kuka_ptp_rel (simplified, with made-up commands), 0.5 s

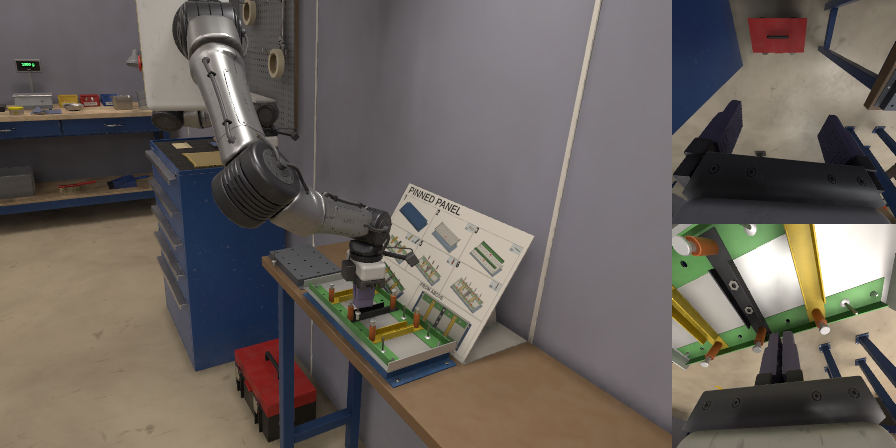R joints 2 59 -41 106 46 -68 36, 318 -386 103, 0 0 -100, 1 -100 0, 3. L joints -27 45 7 126 43 -94 20, 265 411 210, 0 0 -100, 0 -100 0, 94. Torso joints 632. Base. Camera -41 -1246 625, 30 89 -35, 95 -31 3

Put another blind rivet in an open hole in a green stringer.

R: PTP_REL {A1 0.60, A2 -0.87, A3 -0.15, A4 -2.50, A5 0.27, A6 0.84, A7 -1.65}
R: GRIP(0.0)
